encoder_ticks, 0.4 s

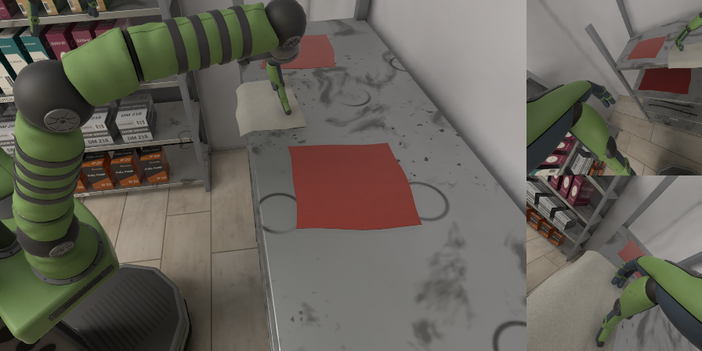R joints 8 12 -17 71 21 71 -84, 602 -493 1316, 15 -10 -98, 65 76 3, 92, tips 15 -12 142, 23 95 144, 6 95 143. L joints -80 13 -16 77 -38 90 58, 354 -69 1487, 0 0 -100, -100 0 0, 118, tips 15 27 141, 23 -110 144, 6 -110 144. Torso joints 526. Camera 45 -899 1765, 52 45 -72, 62 -78 -4
2143,2182,1858,2859,2293,2861,1089,92,15,-12,142,23,95,144,6,95,143,1136,2199,1872,2919,1617,3075,2708,118,15,27,141,23,-110,144,6,-110,144,526

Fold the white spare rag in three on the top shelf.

2118,2130,1865,2945,2263,2824,1107,90,17,-10,143,24,94,144,6,95,143,1136,2199,1872,2918,1617,3075,2708,118,15,27,141,23,-110,144,6,-110,144,526
